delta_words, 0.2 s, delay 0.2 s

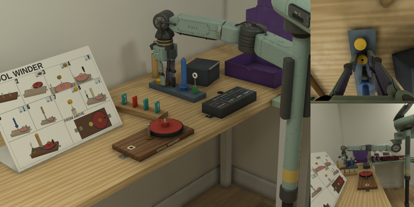R 8 754 1947, 0 100 0, 77 0 64, 26. Base. Camera 796, -2 40 92, 100 5 0

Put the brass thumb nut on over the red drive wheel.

R left 1 up 45 near 14 ccw 15 close 7
